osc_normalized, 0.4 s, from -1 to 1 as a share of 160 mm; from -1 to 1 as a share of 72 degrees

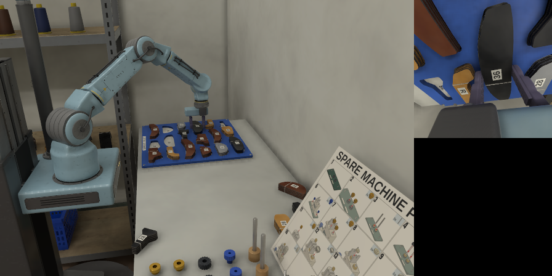R 551 384 810, 0 0 -100, -100 -1 0, 45. Base. Camera 350 -1164 1367, 13 92 -37, 99 -15 -3

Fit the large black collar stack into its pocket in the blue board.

[0.000, 0.000, 0.000, -0.001, 0.000, 0.003, -0.66, 0.000, 0.000, 0.000]
